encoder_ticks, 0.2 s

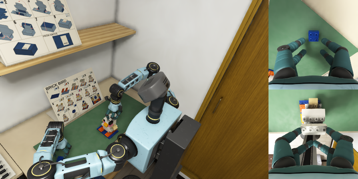R joints 112 33 -103 123 -75 80 -4, 349 -63 165, 0 0 -100, 1 -100 0, 57, tips 19 -35 130, 19 38 131, -19 5 124, -19 -6 124. L joints 99 67 -112 113 88 -76 -101, 431 292 59, 0 0 -100, 82 57 0, 41, tips 18 29 132, 19 -28 131, -19 -28 131, -19 28 131. Torso joints 658. Base. Camera -180 582 1027, 43 -68 -59, -78 -61 14
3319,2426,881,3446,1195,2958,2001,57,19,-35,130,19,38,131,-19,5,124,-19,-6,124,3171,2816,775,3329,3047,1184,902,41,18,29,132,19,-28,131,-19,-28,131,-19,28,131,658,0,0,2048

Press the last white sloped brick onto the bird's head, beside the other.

3318,2419,877,3448,1184,2955,2011,42,19,-3,121,19,-9,114,-19,-7,117,-19,7,117,3171,2816,775,3329,3047,1184,902,41,18,29,132,19,-28,131,-19,-28,131,-19,29,131,658,0,0,2048
